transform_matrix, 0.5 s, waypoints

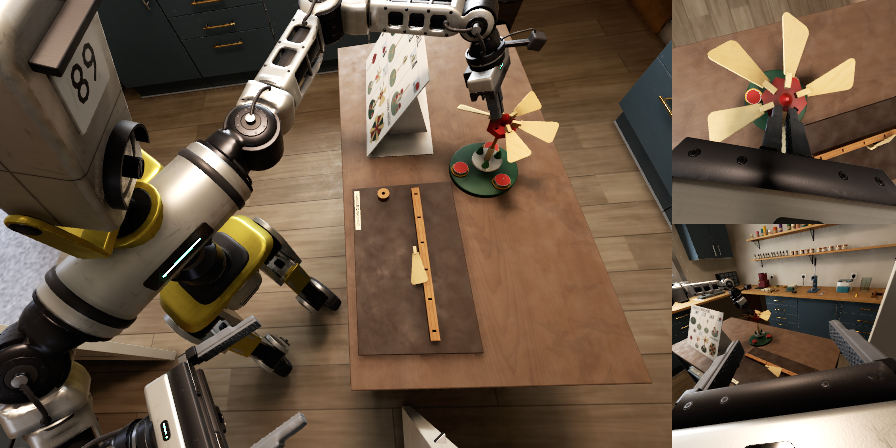R 332 -23 412, 32 94 -7, 94 -31 14, 110. L 324 643 215, 42 6 -91, 18 -98 2, 7. Base. Camera 440 45 793, -37 27 -89, 78 61 -14
right matrix: -0.115 0.940 0.322 0.332 0.113 -0.309 0.944 -0.023 0.987 0.145 -0.070 0.412; gripper: 0.110
left matrix: 0.888 0.182 0.421 0.324 0.175 -0.983 0.056 0.643 0.425 0.024 -0.905 0.215; gripper: 0.007
base: 0.000 0.000 0.000

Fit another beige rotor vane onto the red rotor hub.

left matrix: 0.887 0.191 0.421 0.323 0.183 -0.981 0.060 0.643 0.425 0.024 -0.905 0.206; gripper: 0.000
